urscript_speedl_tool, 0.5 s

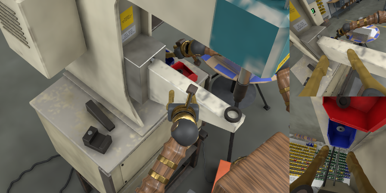R 84 1200 1106, -48 69 54, -75 0 -66, 43. L 86 914 653, 4 46 89, 100 0 -4, 46. Camera 1355, -3 81 58, 100 3 0

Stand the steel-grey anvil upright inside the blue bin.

speedl(in_tool([0.000, 0.000, 0.001, 0.00, 0.00, 0.00]), a=5) # right
rq_move(144) # right
speedl(in_tool([0.000, 0.000, 0.001, 0.00, 0.00, 0.00]), a=5) # left
rq_move(137) # left
